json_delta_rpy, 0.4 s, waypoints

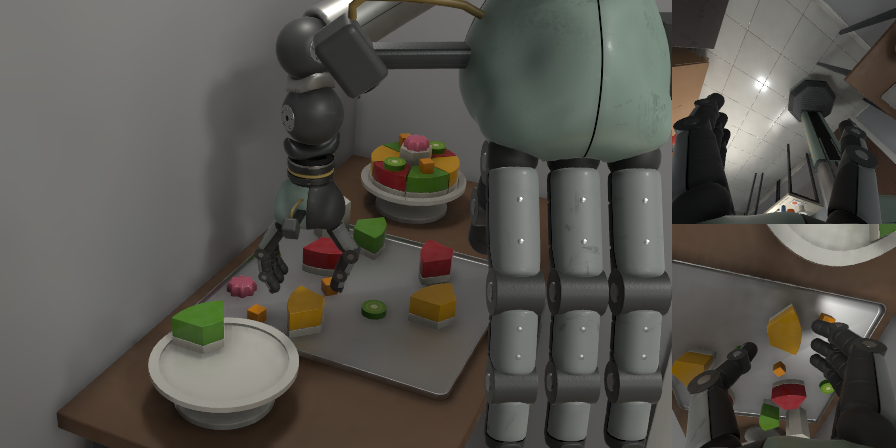R 489 -370 82, 0 1 -100, 97 -23 0, 63, tips 0 -41 145, 23 39 147, 0 39 146, -23 39 146. L 430 357 516, 0 0 -100, 0 -100 0, 126, tips 0 76 145, 23 -74 147, 0 -74 147, -23 -74 147. Base. Camera 543 699 741, -7 -88 -47, -100 6 4

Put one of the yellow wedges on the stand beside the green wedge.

{"right": {"position": {"x": -0.1, "y": -0.4, "z": -10.8}, "rotation": {"roll": 0.0, "pitch": 0.1, "yaw": 0.0}, "thumb": {"thumb_x": 0.0, "thumb_y": 0.8, "thumb_z": 0.0}, "index": {"index_x": 0.0, "index_y": -0.8, "index_z": 0.0}, "middle": {"middle_x": 0.0, "middle_y": -0.8, "middle_z": 0.0}, "ring": {"ring_x": 0.0, "ring_y": -0.8, "ring_z": 0.0}}, "left": {"position": {"x": 0.4, "y": 0.8, "z": -0.5}, "rotation": {"roll": 0.0, "pitch": -0.1, "yaw": 0.0}}, "base": {"forward": 0.0, "left": -0.2, "turn_left": 0.0}}
